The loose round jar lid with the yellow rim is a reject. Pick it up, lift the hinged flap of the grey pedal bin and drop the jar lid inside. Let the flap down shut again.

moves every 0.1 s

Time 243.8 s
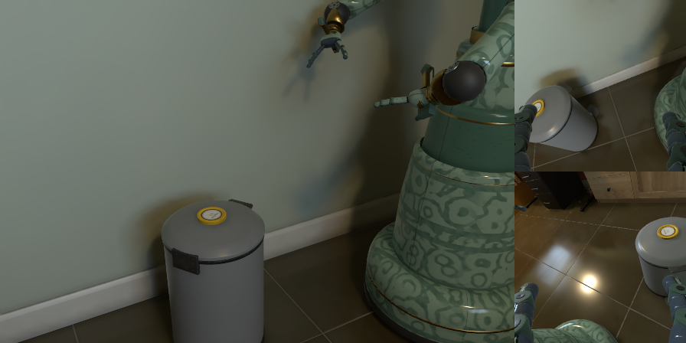C526 R543577562478551417415532542083t500451596i500549597e605522609 L570584489461556573591536521083t500550596i500451597e627520486

R501499500 L501499500
R501500500 L501500500
R501503500e500504499 L501502500e499503500
R501506500e500508498 L501506500e501508501
R501509500e500511499 L501510500e501512501
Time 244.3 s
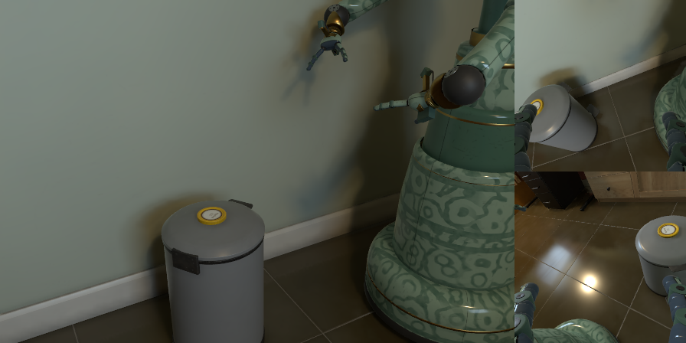C526 R543579562478551417415532542083t500450596i500549597e605523609 L570587489461556573591536521083t500550596i500451597e627521486

R501512500e500514499 L501512500e500515500
R501516500e500517498 L501515500e501518501
R501519500e500520498 L501519500e500521500
R501521500e499522497 L501522500e499522499
R501523500e498523496 L501524500e496520498
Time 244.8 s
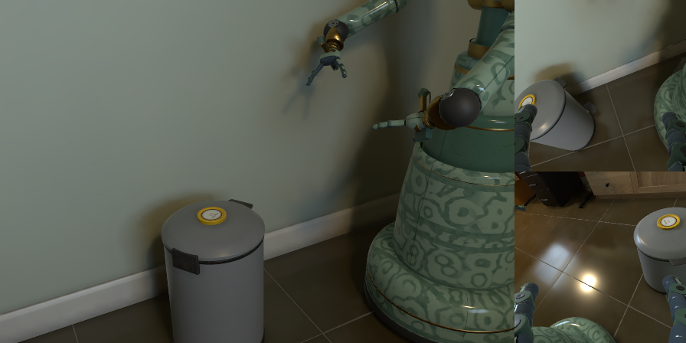C526 R543588562478551417415532542083t500450596i500549597e606533608 L571596489461556573591536521083t500550596i500451597e627532486

R501525500e498522495 L501525500e493518497
R501522500e498521497 L501522500e497520499
R501519500e499520499 L501519501e502523501
R501518500e500520500 L501518501e502523501
R501519500e499520499 L501519500e501522500
